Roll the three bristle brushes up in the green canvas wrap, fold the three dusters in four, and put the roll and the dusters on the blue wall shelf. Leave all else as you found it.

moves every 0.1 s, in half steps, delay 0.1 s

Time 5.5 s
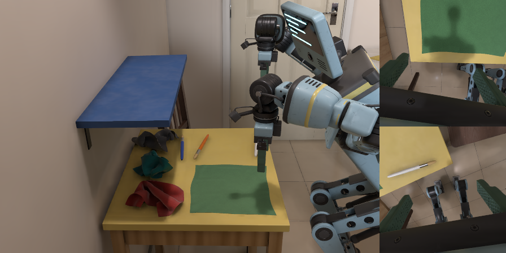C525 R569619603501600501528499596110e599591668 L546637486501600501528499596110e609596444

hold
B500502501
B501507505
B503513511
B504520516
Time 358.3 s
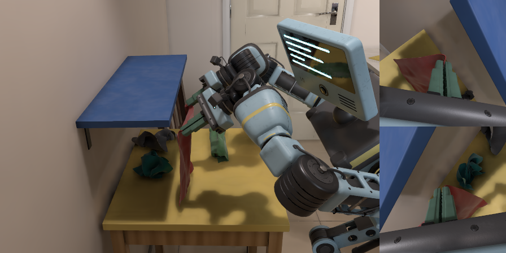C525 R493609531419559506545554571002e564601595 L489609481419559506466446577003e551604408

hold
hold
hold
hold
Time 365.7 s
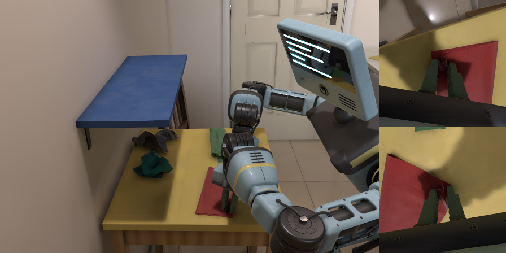C525 R532672525489599501590509543016e557629598 L520672475489599501418491556017e547631401

R510500504 L512500494
R510500504 L512500494
R510500504 L512500494
R508500504 L510500496
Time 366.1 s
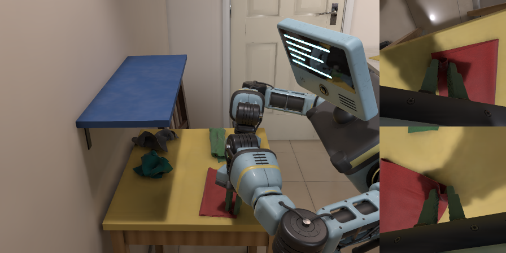C525 R535672526489599501590509543016e558629600 L523672474489599501418491556017e548632399

R506500504 L510500496
R504500502 L508500498
R504500502 L504500498
hold
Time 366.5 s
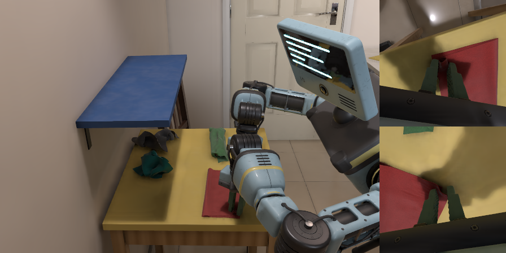C525 R536672526489599501590509543016e558629600 L525672473489599501418491556017e548632398

hold
hold
R508486502500494500504 L510486496498506500504
R514470503502488500507 L518472489498512500507
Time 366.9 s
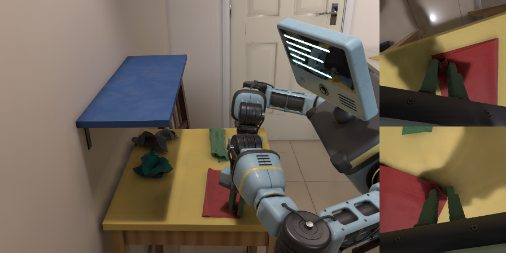C525 R537671527489599501589509545019e558629601 L526671472490599501419491558018e548631398

R512458502502480498500 L517458483498518500500
R506456496502474498500 L509454478496524500500
R493454484502470498500e499454484 L499454472496530502500e515464481
R481454475504466498505e495448472 L493454468496534502505e521458475
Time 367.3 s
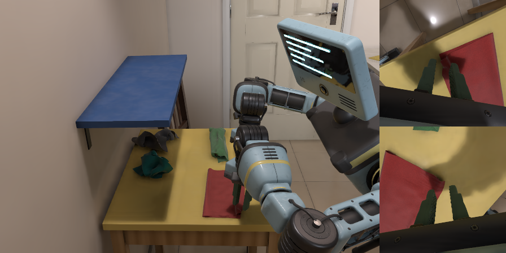C525 R538662526490600500580508560023e559623599 L528662468489599500430492571024e551626395

R473458465504464498500e488464458 L491456464496536502500e521470473
R468468459504464496500 L489462464496536502500e519482475
R464478459504466496500 L488464462496534502500
R466486459502466496504 L488464462494532504504
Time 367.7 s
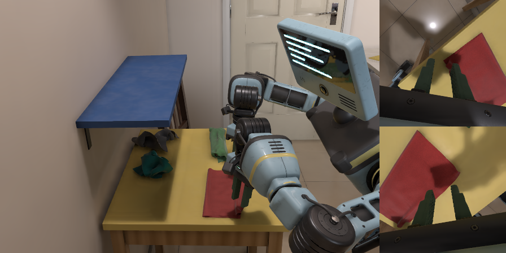C525 R532655519493600501564504577028e556618592 L526654461487599501449492585029e554622390

R466494461500466496500 L490466462494532504500e519482477
R467500463500464496500e490492456 L490468460494530502500e529474475
R467504463502464496500e492490456 L490470458496528502500e527480475
R467504463502466496503 L490472458496528504503
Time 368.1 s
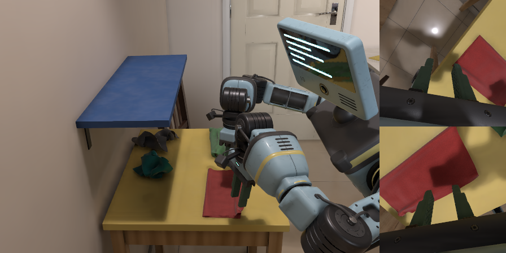C525 R524654510497600500539501592032e553616580 L523646452484599501472495596033e560617384

R469506467500470496500 L490478460496526502500
R471502473500474496500 L491478466496520502500
R479504481500480498500 L495486476496514502500
R485504485500488498500 L497492484498510502500
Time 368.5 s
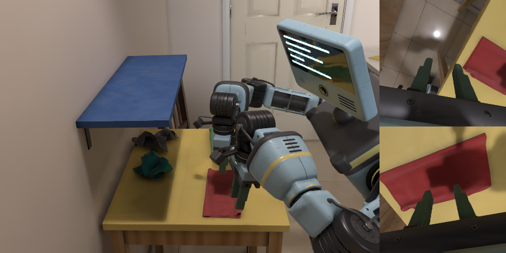C525 R518655504500600500520500598035e551617571 L521642445483599501488497599036e563617380

R494502492500494500500 L498496492498506500500
R498500498
hold
hold
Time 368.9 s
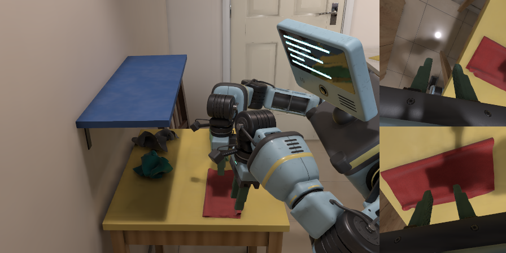C525 R517655503500600500518500598035e551617569 L521641444483598501491497600036e564617380

R504512496500498500500
R506524492500496500500
R510540490500494500500
R510550490500492500500
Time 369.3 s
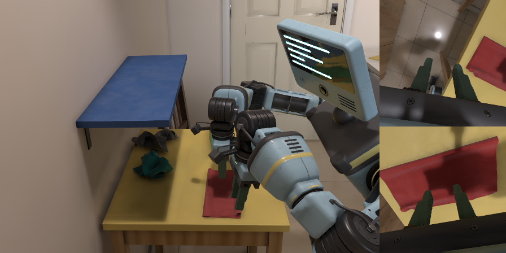C525 R518660501500600500515500599035e550620569 L521641444483598501490497600036e564617380

R506554492500494500500
R502552494500496500500
R500542496
R500528500500498500500
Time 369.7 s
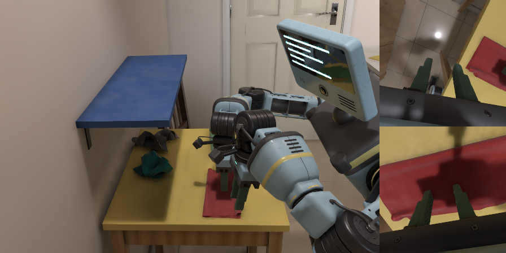C525 R519670500500600500511500599035e550624570 L521641444483599501490497600036e564617380

R500514500
hold
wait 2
R500502500
R500508500
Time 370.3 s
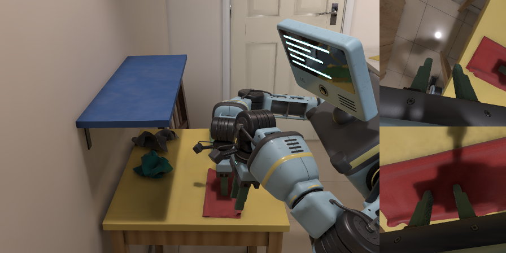C525 R519672500500600500511500599035e549627570 L521641444483598501490497600036e564617380

R500512500
R500510500
R500508500
hold
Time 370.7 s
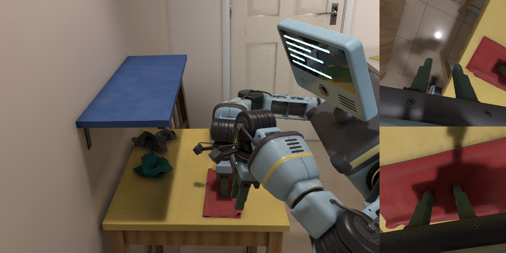C525 R519673500500600500511500599035e549627570 L521641444483598501490497600036e564617380

R500508500500500500495
hold
R500506500
hold
R500506500500500500495
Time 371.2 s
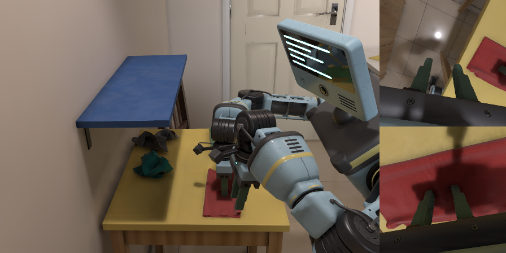C525 R519673500500600500511500599031e549627570 L521641444483598501490497600036e564617380

hold
hold
hold
R500506500500500498496
hold
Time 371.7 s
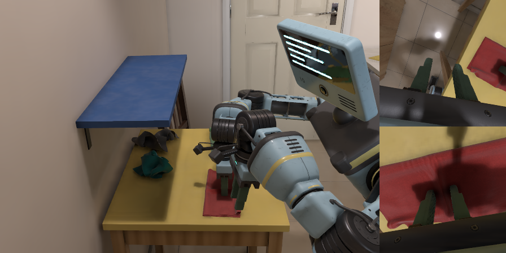C525 R519673500500600501511500599022e549627570 L521641444483598501490497600036e564617380

hold
hold
R500506500498500500495
hold
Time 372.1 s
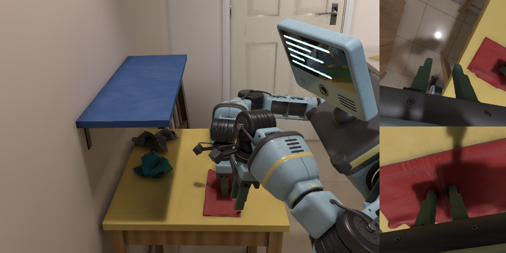C525 R519673500500600500511500599018e549627570 L521641444483598501490497600036e564617380

R500506500500500500500
hold
R500506500500500500495
hold
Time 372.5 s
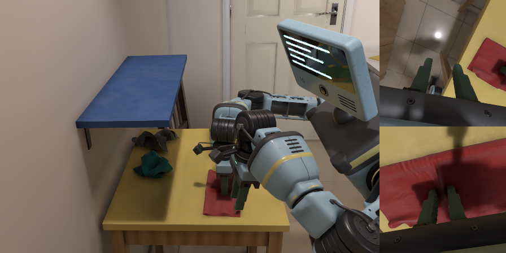C525 R519673500500600500511500599013e549627570 L521641444483598501490497600036e564617380

hold
hold
R500506498500500500496
hold
hold
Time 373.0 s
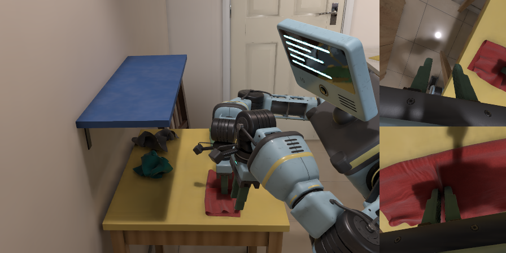C525 R519673500500600500511500599008e549627570 L521641444483598501490497600036e564617380

hold
R500506500500500500497
hold
R500506500500500500505
